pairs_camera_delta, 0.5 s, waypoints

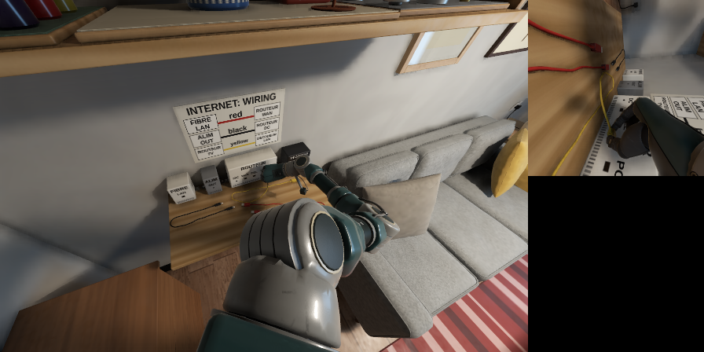R 6 4 853, -34 0 94, -91 27 -33, 2, tips 16 35 124, 16 58 126, 7 45 63, -10 43 56, -22 42 51. Base. Head -75 48. Camera 690, 0 -67 -74

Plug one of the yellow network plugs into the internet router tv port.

position x=-6 y=-16 z=+11 rotation rx=-0.1 ry=-3.2 rz=-3.6 grip=-2 thumb thumb_x=+4 thumb_y=+35 thumb_z=-17 index index_x=+7 index_y=-37 index_z=-20 ring ring_x=+0 ring_y=+0 ring_z=+0 little little_x=+1 little_y=-1 little_z=+0 | base forward=+0 left=+0 turn_left=+0.0
